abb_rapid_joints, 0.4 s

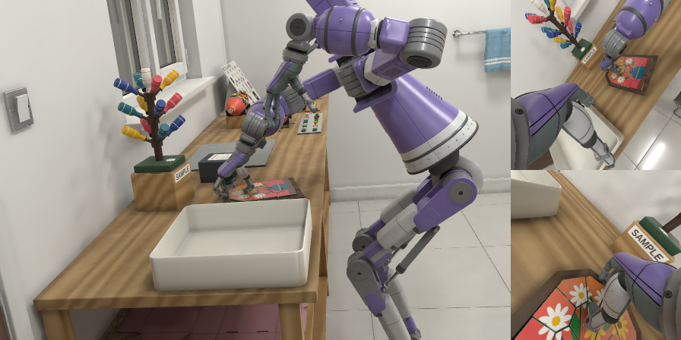R joints 103 -18 -92 69 42 -74 67, 463 267 18, -9 -4 -100, 90 42 -10, 31, tips 16 15 107, 16 79 108, 6 43 69, -10 41 61. L joints 101 133 -43 134 116 -80 -4, 231 412 285, -27 18 -94, -94 16 30, 96, tips 15 12 123, 21 -106 124, 4 -106 125, -12 -107 122. Torso joints 319. Base. Camera -87 1833 560, 28 -92 -27, -96 -26 -11
T_ROB_R: MoveAbsJ [103.4,-18.0,-91.8,69.1,41.7,-73.8,67.4], vmax, fine, tool0;
T_ROB_R: g_MoveTo 30.8;
T_ROB_R: Set_thumb [15.7,14.8,107.4];
T_ROB_R: Set_index [15.8,78.6,107.8];
T_ROB_R: Set_middle [6.5,42.8,69.3];
T_ROB_R: Set_ring [-9.8,40.6,61.4];
T_ROB_L: MoveAbsJ [101.0,133.5,-43.2,134.3,116.0,-79.6,-3.6], vmax, fine, tool0;
T_ROB_L: g_MoveTo 96.0;
T_ROB_L: Set_thumb [15.1,12.0,123.1];
T_ROB_L: Set_index [21.1,-105.7,124.2];
T_ROB_L: Set_middle [4.0,-106.2,125.3];
T_ROB_L: Set_ring [-12.5,-106.9,121.5];
Set_torso [319.4];
Set_base [0.0,0.0,0.0];

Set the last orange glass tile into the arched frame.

T_ROB_R: MoveAbsJ [104.3,-17.7,-90.8,70.1,42.3,-74.9,67.2], vmax, fine, tool0;
T_ROB_R: g_MoveTo 31.3;
T_ROB_R: Set_thumb [16.0,15.5,107.8];
T_ROB_R: Set_index [15.5,78.8,107.8];
T_ROB_R: Set_middle [6.5,43.4,73.6];
T_ROB_R: Set_ring [-9.8,40.3,65.8];
Set_base [0.1,0.0,0.0];
